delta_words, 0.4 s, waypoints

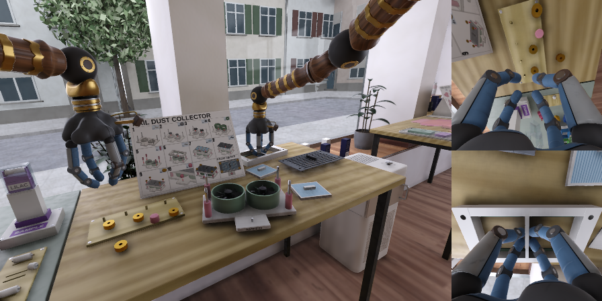R 153 355 1030, 0 100 0, -98 0 22, 16, tips 0 -16 179, 19 0 179, 0 19 179, -17 0 179. L -340 231 531, 0 100 0, 86 0 -50, 40, tips 0 30 179, 30 0 179, 0 -30 179, -30 0 179. Base. Camera 378, -2 31 95, 100 6 0

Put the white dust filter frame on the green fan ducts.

R left 1 close 16t500513493i482499490m499483490r517501490 L right 0 open 1t500501500i500500500m500500500r499500500 B500500500
